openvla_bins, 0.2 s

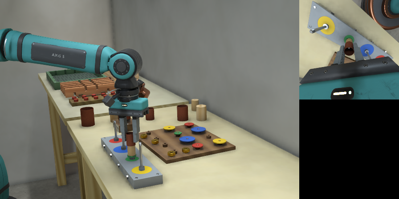R -57 114 1303, 5 97 24, -91 -5 41, 27. Camera 517, -5 -97 -24

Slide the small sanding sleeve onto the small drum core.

128 136 130 128 128 128 58
